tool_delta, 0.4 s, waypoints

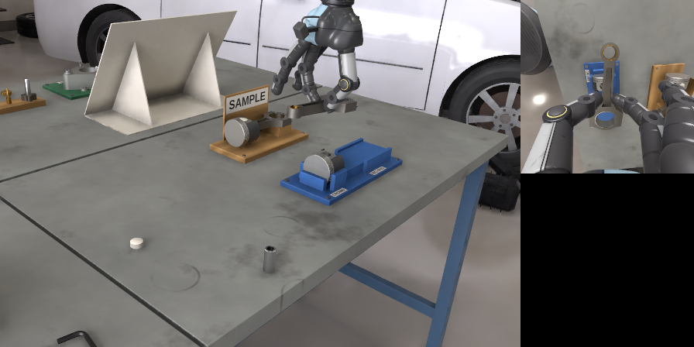R 136 296 994, -3 100 4, -67 -6 74, 13, tips 0 -20 175, 30 95 176, 0 17 177, -30 95 176. Camera 490, 2 42 91, 100 -5 0

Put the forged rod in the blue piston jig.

R399503542499500491487t500521491i500500500m500469485r500500500
